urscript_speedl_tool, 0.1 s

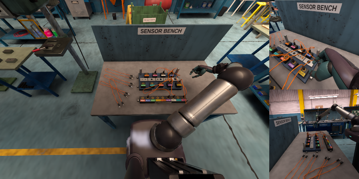R 492 578 515, -55 83 -12, -25 -3 97, 10, tips 15 29 124, 15 65 125, 6 42 73, -10 41 65, -21 40 59. Base. Head 0 57. Camera 763, 0 84 54, 100 0 0

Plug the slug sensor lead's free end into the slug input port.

speedl(in_tool([-0.135, -0.115, -0.092, -0.07, -0.71, 0.10]), a=5)
rq_move(228)
set_thumb([0.000, 0.000, 0.000])
set_index([0.000, 0.000, 0.000])
set_middle([0.000, 0.000, 0.000])
set_ring([0.000, 0.000, 0.000])
set_little([-0.004, -0.011, 0.008])
set_base([0.000, 0.000, 0.00])
set_head([0.00, 0.00])
